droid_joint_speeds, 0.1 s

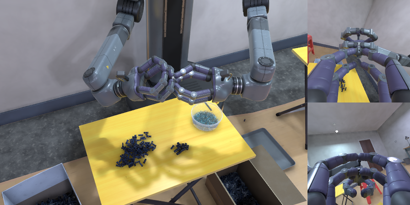R joints -12 0 35 98 125 -92 21, 516 -273 852, 49 73 48, 87 -37 -33, 0, tips 22 -9 155, 22 7 155, -22 11 155, -22 -11 156. L joints 25 1 -35 72 105 -80 22, 504 -246 793, -38 -92 2, -86 37 35, 17, tips 22 19 176, 22 -18 176, -22 -15 175, -22 15 175. Torso joints 571. Camera 1151 -582 1441, -65 25 -71, 36 93 0

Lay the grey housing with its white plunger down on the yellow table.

[0.00, 0.00, 0.00, 0.00, 0.00, 0.00, 0.00, 1.00, 0.000, 0.000, 0.000, 0.000, 0.000, 0.000, 0.000, 0.000, 0.000, 0.000, 0.000, 0.000, 0.00, 0.00, 0.00, 0.00, 0.00, 0.00, 0.00, 0.84, 0.000, 0.013, -0.001, 0.000, 0.000, 0.000, 0.000, 0.000, 0.000, 0.000, 0.000, 0.000, 0.000]
